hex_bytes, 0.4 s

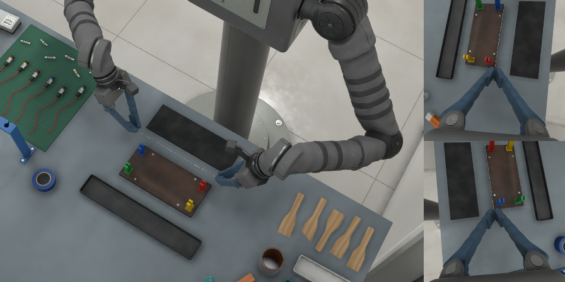R -146 1537 729, 35 85 -40, -50 -19 -84, 0. L 97 1535 580, -51 85 12, 51 19 84, 0. Camera 1614, 4 91 41, 100 -4 0

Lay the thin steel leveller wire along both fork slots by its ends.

7D089C8597B37F07EAFFA7C476C8668427FC830FFF
